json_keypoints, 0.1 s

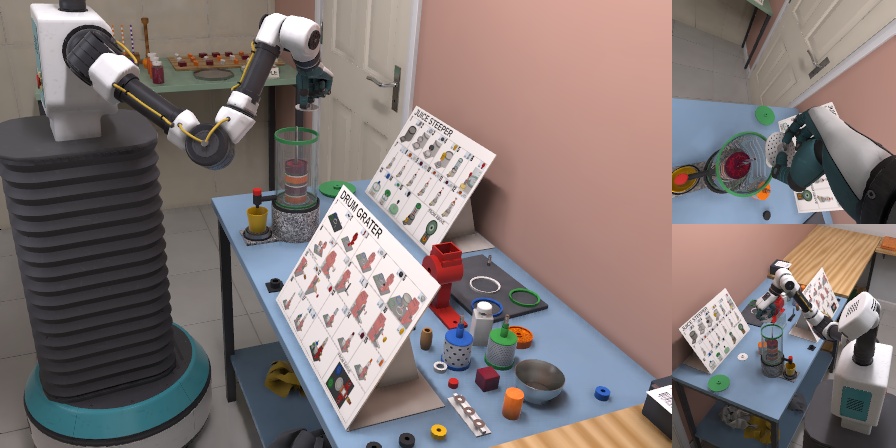R 490 -325 339, 1 -1 -100, 68 74 0, 6, tips 18 30 107, 19 58 108, 6 45 63, -10 42 56, -22 41 51. Base. Camera -177 -1769 822, 42 79 -45, 89 -45 4
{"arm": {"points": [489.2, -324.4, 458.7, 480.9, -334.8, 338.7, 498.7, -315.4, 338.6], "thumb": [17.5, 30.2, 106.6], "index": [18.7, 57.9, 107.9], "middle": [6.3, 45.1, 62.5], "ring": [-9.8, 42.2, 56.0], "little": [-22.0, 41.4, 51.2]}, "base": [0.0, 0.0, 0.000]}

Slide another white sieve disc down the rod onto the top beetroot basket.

{"arm": {"points": [479.7, -326.3, 456.8, 473.4, -333.6, 336.8, 486.3, -318.3, 336.9], "thumb": [17.6, 32.2, 104.9], "index": [18.7, 52.5, 106.2], "middle": [6.3, 45.2, 62.4], "ring": [-9.8, 42.4, 55.7], "little": [-21.4, 40.7, 51.4]}, "base": [-0.2, -0.2, 0.000]}
